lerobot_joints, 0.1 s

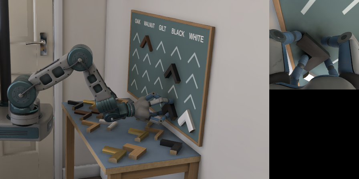R joints 78 -79 49 110 -38 -65 10, 694 -36 117, 96 28 1, 19 -68 71, 91, tips 0 -54 157, 36 0 154, 0 56 157, -36 0 154. Torso joints 461. Base. Camera 405 -1628 641, 9 96 -27, 100 -8 5
{"j1.pos": 78.2, "j2.pos": -79.3, "j3.pos": 49.3, "j4.pos": 110.2, "j5.pos": -38.3, "j6.pos": -65.2, "j7.pos": 9.6, "grip.pos": 57, "thumb_x.pos": 0.0, "thumb_y.pos": -54.4, "thumb_z.pos": 157.2, "index_x.pos": 35.6, "index_y.pos": 0.0, "index_z.pos": 154.4, "middle_x.pos": 0.0, "middle_y.pos": 55.5, "middle_z.pos": 157.5, "ring_x.pos": -35.8, "ring_y.pos": 0.0, "ring_z.pos": 154.2, "t1.pos": 460.9, "forward.pos": 0.0, "left.pos": 0.0, "turn_left.pos": 0.0}

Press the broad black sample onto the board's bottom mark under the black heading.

{"j1.pos": 79.8, "j2.pos": -80.5, "j3.pos": 45.3, "j4.pos": 116.2, "j5.pos": -38.0, "j6.pos": -64.4, "j7.pos": 9.2, "grip.pos": 68, "thumb_x.pos": 0.0, "thumb_y.pos": -64.2, "thumb_z.pos": 157.1, "index_x.pos": 56.8, "index_y.pos": 0.0, "index_z.pos": 157.1, "middle_x.pos": 0.0, "middle_y.pos": 62.2, "middle_z.pos": 157.5, "ring_x.pos": -56.9, "ring_y.pos": 0.0, "ring_z.pos": 156.9, "t1.pos": 461.1, "forward.pos": 0.0, "left.pos": 0.0, "turn_left.pos": 0.0}
